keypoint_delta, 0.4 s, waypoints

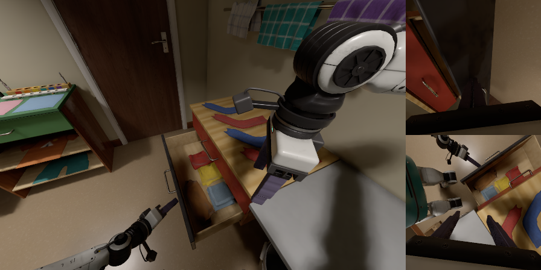R 133 295 166, -3 100 1, 33 0 94, 81. L -133 656 259, 43 54 72, -57 78 -24, 4. Base. Head 0 42. Camera 1196, 0 67 74, 100 0 0

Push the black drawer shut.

R500500500 L534499515499504500504496502 B500500500 E501500
